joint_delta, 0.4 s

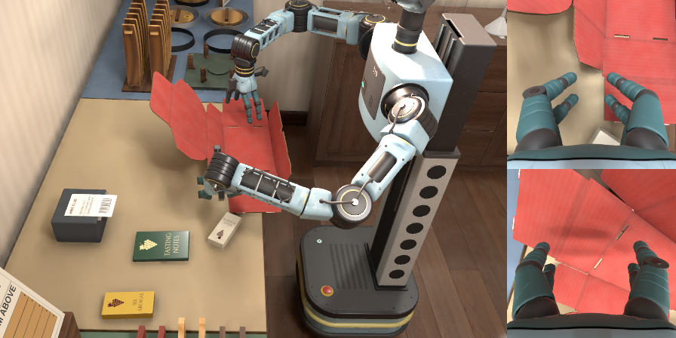R joints 84 41 -86 100 85 -91 -65, 477 -151 874, 0 -1 -100, -56 83 0, 112, tips 18 -66 131, 19 66 131, -19 66 131, -19 -66 131. L joints 49 46 -39 79 92 -87 27, 543 230 864, 4 -58 -82, -99 -11 3, 40, tips 19 29 131, 19 -28 131, -19 -28 131, -19 28 131. Torso joints 627. Base. Camera 518 1216 1803, -5 -75 -66, -100 2 5

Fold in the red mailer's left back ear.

R487338493422476507853500t500500500i500499501m500499501r500500500 L504504481522465496488501t500500500i500500500m500500500r500500500 T501 B500500500
